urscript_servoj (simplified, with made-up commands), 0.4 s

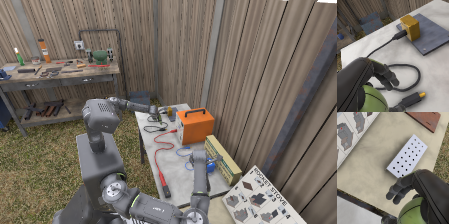R joints 99 54 -91 109 -92 106 -21, 451 -262 192, 17 35 -92, -21 -90 -38, 27, tips 14 25 124, 24 68 126, 6 67 125, -10 40 66, -22 39 59. L joints 87 65 -97 95 49 -77 119, 549 440 107, 28 -13 -95, -26 -96 5, 33, tips 15 -23 125, 24 -71 125, 7 -71 125, -10 -40 66, -21 -40 59. Torso joints 379. Base. Camera 15 -667 1047, 40 73 -56, 89 -46 3
right: servoj([1.7308, 0.9364, -1.5970, 1.9004, -1.6094, 1.8447, -0.3626])
right: rq_move(183)
right: set_thumb([0.014, 0.025, 0.124])
right: set_index([0.024, 0.068, 0.126])
right: set_middle([0.006, 0.067, 0.125])
right: set_ring([-0.010, 0.040, 0.066])
right: set_little([-0.022, 0.039, 0.059])
left: servoj([1.5143, 1.1259, -1.6938, 1.6564, 0.8627, -1.3519, 2.0836])
left: rq_move(167)
left: set_thumb([0.015, -0.023, 0.125])
left: set_index([0.024, -0.071, 0.125])
left: set_middle([0.007, -0.071, 0.125])
left: set_ring([-0.010, -0.040, 0.066])
left: set_little([-0.021, -0.040, 0.059])
set_torso([0.379])
set_base([0.000, 0.000, 0.0000])

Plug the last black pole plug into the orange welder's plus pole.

right: servoj([1.7303, 0.9352, -1.5974, 1.8990, -1.6100, 1.8445, -0.3631])
right: set_index([0.023, 0.068, 0.126])
right: set_middle([0.005, 0.068, 0.125])
right: set_little([-0.021, 0.039, 0.059])
left: servoj([1.4443, 1.1421, -1.7208, 1.6605, 0.7691, -1.2927, 2.1183])
left: set_little([-0.022, -0.040, 0.058])
set_base([0.000, 0.000, -0.0001])
